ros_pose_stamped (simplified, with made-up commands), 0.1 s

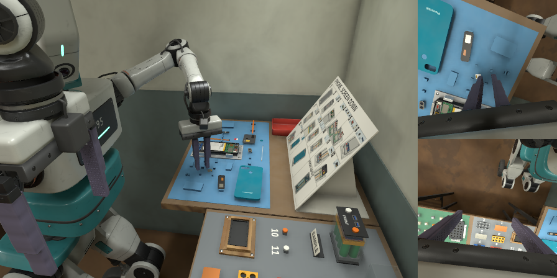R 292 -330 285, 0 0 -100, 0 100 0, 128. L 371 190 28, 0 0 -100, -90 -44 0, 22. Base. Camera 522 -582 568, -14 86 -49, 99 14 -3
right_pose: {position: {x: 0.2921, y: -0.3302, z: 0.2854}, orientation: {x: 0.001, y: 1.000, z: 0.000, w: 0.000}}
right_gripper: {position: 0.1280}
left_pose: {position: {x: 0.3710, y: 0.1899, z: 0.0279}, orientation: {x: 0.849, y: -0.529, z: -0.002, w: 0.001}}
left_gripper: {position: 0.0220}
base: {forward: 0.0000, left: 0.0000, turn_left: 0.000}

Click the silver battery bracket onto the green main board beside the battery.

left_pose: {position: {x: 0.3753, y: 0.1904, z: 0.0289}, orientation: {x: 0.907, y: -0.421, z: -0.001, w: -0.001}}
